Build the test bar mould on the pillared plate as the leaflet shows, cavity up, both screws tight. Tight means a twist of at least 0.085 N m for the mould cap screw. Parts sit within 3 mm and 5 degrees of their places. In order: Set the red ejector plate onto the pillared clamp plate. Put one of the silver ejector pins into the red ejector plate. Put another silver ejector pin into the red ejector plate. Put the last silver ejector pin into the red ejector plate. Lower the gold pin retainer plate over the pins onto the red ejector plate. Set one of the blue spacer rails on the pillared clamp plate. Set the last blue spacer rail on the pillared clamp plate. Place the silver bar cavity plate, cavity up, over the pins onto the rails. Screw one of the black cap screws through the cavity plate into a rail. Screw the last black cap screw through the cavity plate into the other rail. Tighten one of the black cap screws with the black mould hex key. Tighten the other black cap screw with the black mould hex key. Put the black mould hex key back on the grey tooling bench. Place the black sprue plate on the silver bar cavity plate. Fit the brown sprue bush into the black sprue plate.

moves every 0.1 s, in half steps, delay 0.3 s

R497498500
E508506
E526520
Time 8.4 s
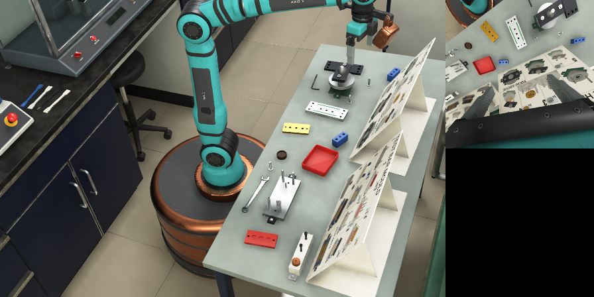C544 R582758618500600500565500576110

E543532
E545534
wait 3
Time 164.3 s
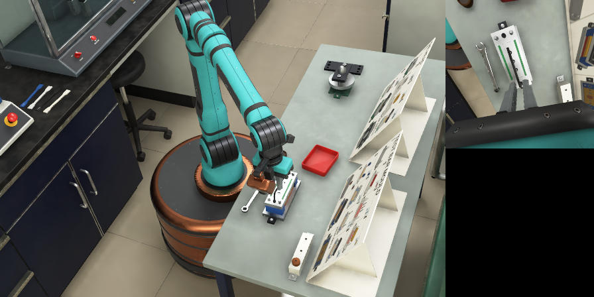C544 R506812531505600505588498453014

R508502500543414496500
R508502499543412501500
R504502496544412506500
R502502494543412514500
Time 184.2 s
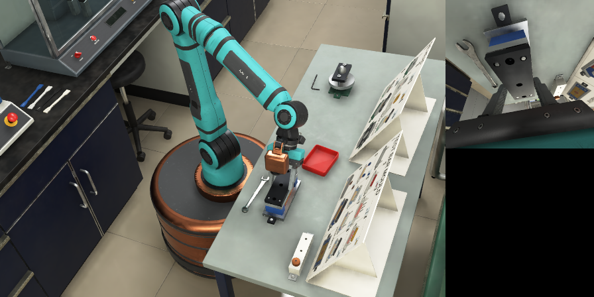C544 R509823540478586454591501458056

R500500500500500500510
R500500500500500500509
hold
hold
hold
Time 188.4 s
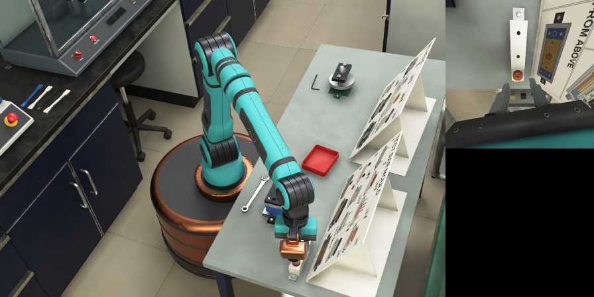C544 R515822474497599484598500482040

R497534505
R499524504
R501516504
R500508502
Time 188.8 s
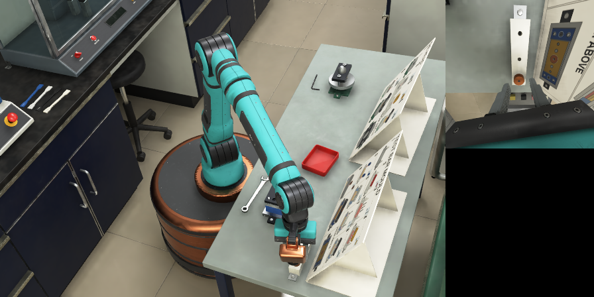C544 R514827474497599484598500482040

hold
hold
R500496502500500500470
hold
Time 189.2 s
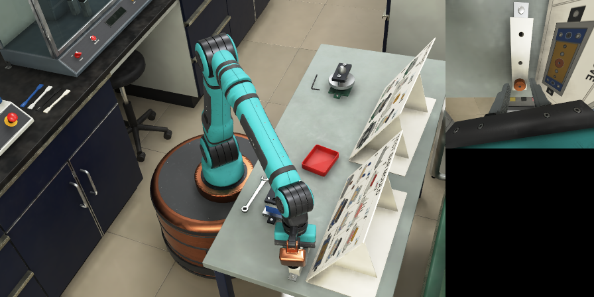C544 R514831474497599484598500482040

hold
hold
hold
hold
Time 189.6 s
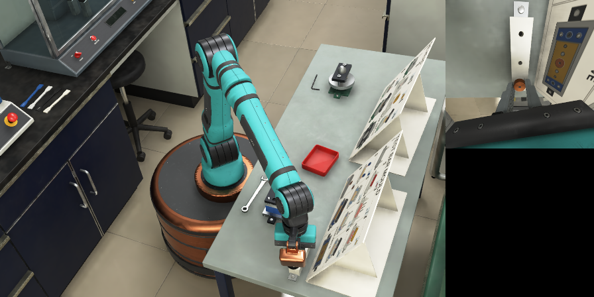C544 R514831474497599484598500482022

R498482502
R499466506
R498448523500498500500
R496440547500494500500
R493436587498490500500
R490438623500484500500
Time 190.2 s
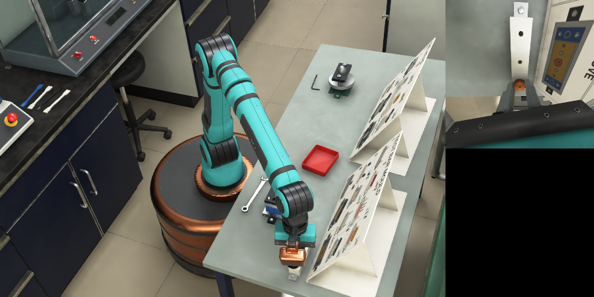C544 R514828474497599484598500482022

R489446651500480500500
R489454665500478500500
R489466670500478500500
R487472671500478500500
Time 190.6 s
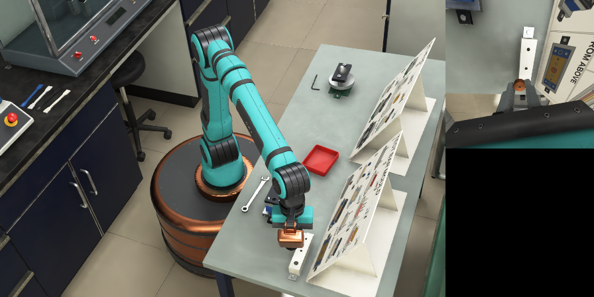C544 R513818488498599483599500489022

R488482669502478498500
R487492662502478498500
R490506640502480500500
R491518614500484500500
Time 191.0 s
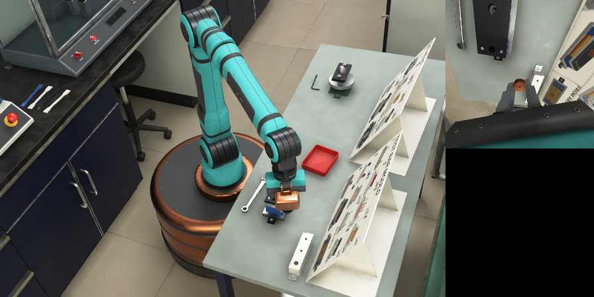C544 R511813516500598482600500501022

R495526574
R495526542
R498518518
hold
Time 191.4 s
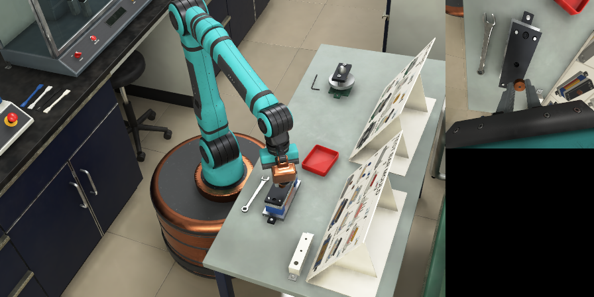C544 R510814538502598483599500512022

hold
hold
hold
hold
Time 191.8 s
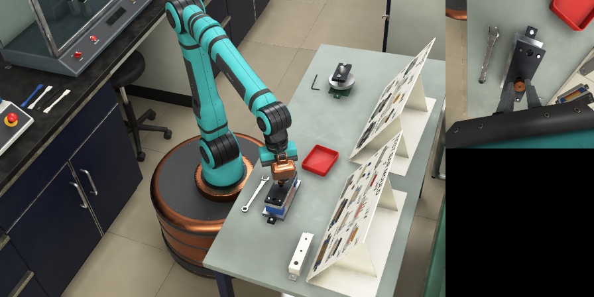C544 R509817541503598483599500513022

hold
hold
hold
hold
hold
R498500500
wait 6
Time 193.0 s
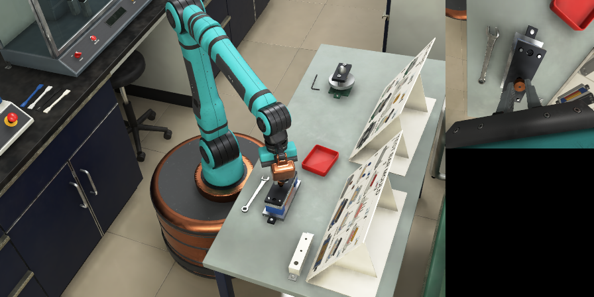C544 R509818541503598483599500513022

hold
R500498502504498501500
R500500502506498501500
R500506502
R500510502
R500512502
R500512502
R498512502
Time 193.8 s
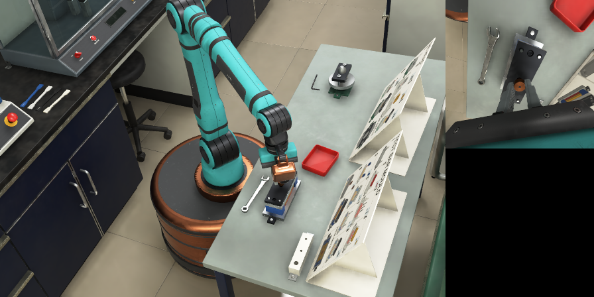C544 R509819541502599486599500514022

R498510502
hold
hold
R500498502
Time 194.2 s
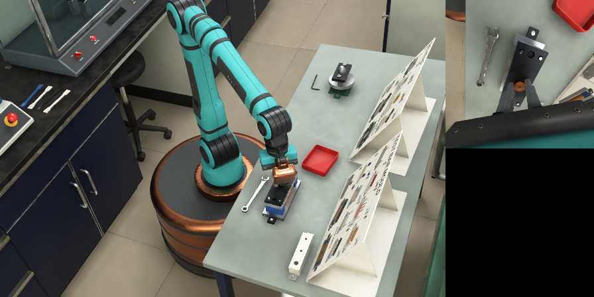C544 R509821541502599486599500514022

hold
hold
R500498502500500500512
hold
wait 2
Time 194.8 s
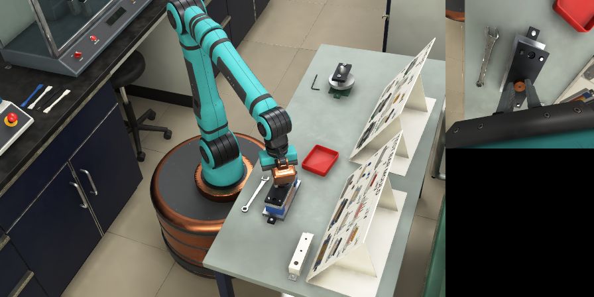C544 R509821541502599485599500514028

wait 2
R498486502
R497470504498500500540
R492444513492500499540
R484422526484500498540
R474398541474500496540
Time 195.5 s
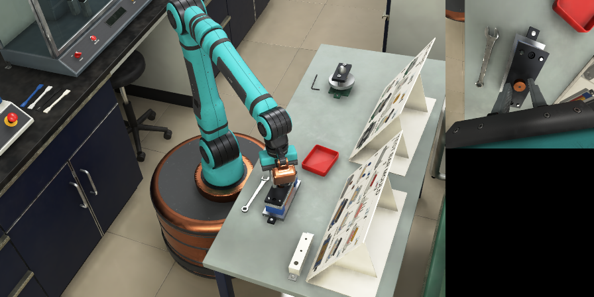C544 R509820541502599486599500514037

R469386550468500496500
R469394550466500495500
R471412546470500496500
R477444535476500497500
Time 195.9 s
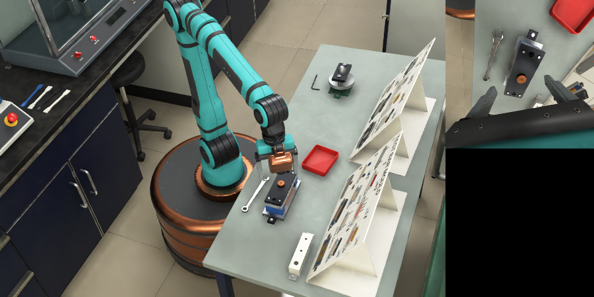C544 R507808545503597476599500514110

R485468524484500498500
R490486513490500499500
hold
R497498504
